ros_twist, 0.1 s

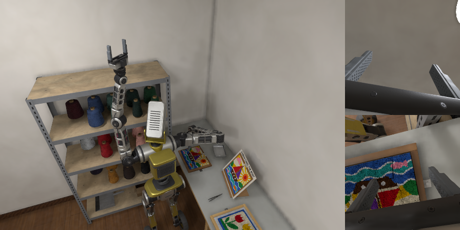R 220 -360 93, 4 26 -96, 99 -14 0, 95. L 112 141 1155, -8 -5 100, -58 82 -1, 110. Base. Camera -1026 360 1473, 74 -35 -58, -44 -90 -3

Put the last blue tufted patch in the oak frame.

right_twist: {linear: {x: -0.049, y: -0.110, z: 0.159}, angular: {x: 0.00, y: 0.00, z: 0.00}}
right_gripper: {position: 0.095}
left_twist: {linear: {x: 0.000, y: 0.000, z: 0.000}, angular: {x: 0.00, y: 0.00, z: 0.00}}
left_gripper: {position: 0.110}
cmd_vel: {linear: {x: 0.000, y: 0.000}, angular: {z: 0.00}}
